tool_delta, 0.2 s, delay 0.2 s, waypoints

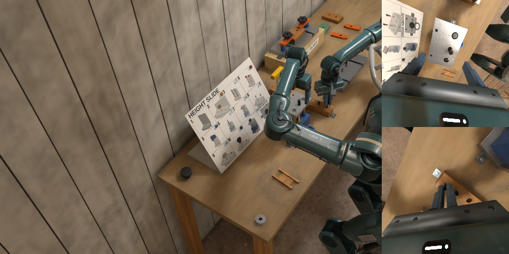R 380 1462 1460, 1 100 0, -98 1 -20, 8. L 220 1294 1341, 0 100 1, 82 1 -58, 90. Base. Camera 1531, -11 72 69, 99 15 0

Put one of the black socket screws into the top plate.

R504531426500499490493 L405522500501507465476 B500500500
